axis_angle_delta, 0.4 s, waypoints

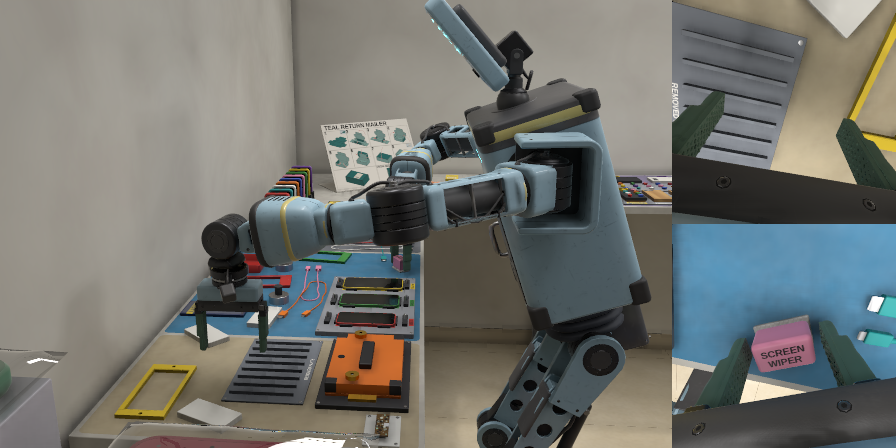R 325 -254 872, 0 0 -100, 48 -87 0, 62. L 611 423 936, 1 0 -100, 100 2 1, 101. Base. Camera 266 1549 1486, 13 -96 -27, -99 -12 -2

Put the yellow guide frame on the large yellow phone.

right position: 1.1 -0.9 5.0; rotation: -0.93 0.37 -0.05 0.1
left position: 0.1 0.0 0.0
base: 0.0 0.0 0.0
